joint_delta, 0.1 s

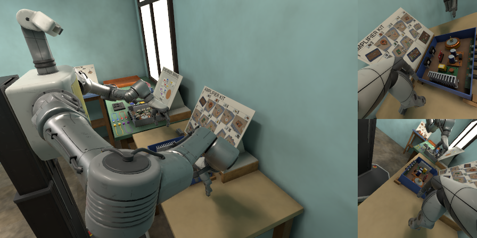R joints 42 86 -58 121 114 -50 -60, 466 -338 124, 0 0 -100, 1 100 0, 41, tips 12 11 134, 17 90 135, 7 47 80, -11 44 71. L joints 30 56 -48 142 38 -74 39, 477 150 154, 0 0 -100, -77 64 1, 31, tips 13 -18 134, 16 -84 135, 7 -47 80, -11 -43 71. Torso joints 731. Base. Camera 214 -849 684, 31 84 -44, 92 -38 -8

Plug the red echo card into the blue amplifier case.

done
